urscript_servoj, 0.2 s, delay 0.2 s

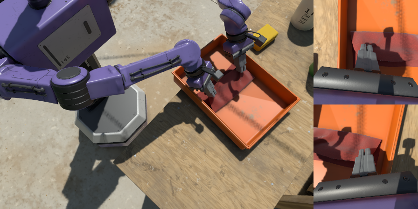R joints 105 -21 67 59 64 71 54, 556 214 921, 54 12 -83, 22 -97 0, 2. L joints 124 74 49 105 73 57 0, 578 367 921, 51 -14 -85, -26 -97 0, 2. Torso joints 699. Camera 654 -140 1683, -26 23 -94, 74 67 -4
servoj([1.8356, -0.3695, 1.1727, 1.0266, 1.1202, 1.2478, 0.9398]) # right
rq_move(250) # right
servoj([2.1571, 1.2951, 0.8591, 1.8295, 1.2727, 0.9976, 0.0030]) # left
rq_move(250) # left
set_torso([0.699])

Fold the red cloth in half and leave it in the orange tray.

servoj([1.8067, -0.3827, 1.1759, 1.0316, 1.1549, 1.2860, 0.9156]) # right
rq_move(247) # right
servoj([2.1618, 1.3167, 0.8242, 1.8664, 1.2409, 1.0569, -0.0148]) # left
rq_move(249) # left
